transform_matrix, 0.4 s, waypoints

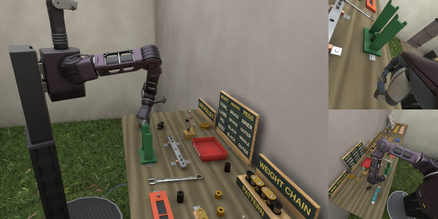R 365 -205 63, 0 0 -100, -79 -61 0, 6, tips 14 25 90, 15 51 91, 6 38 53, -8 35 47, -18 35 42. Base. Camera -120 -1154 593, 49 79 -37, 85 -53 0
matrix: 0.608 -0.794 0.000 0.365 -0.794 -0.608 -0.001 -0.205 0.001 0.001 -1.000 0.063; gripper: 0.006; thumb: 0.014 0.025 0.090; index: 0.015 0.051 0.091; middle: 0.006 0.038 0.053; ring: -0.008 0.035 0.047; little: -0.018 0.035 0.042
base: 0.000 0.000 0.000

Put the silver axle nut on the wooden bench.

matrix: 0.412 -0.911 -0.002 0.357 -0.911 -0.412 0.001 -0.226 -0.002 0.001 -1.000 0.026; gripper: 0.000; thumb: 0.015 0.035 0.086; index: 0.017 0.041 0.086
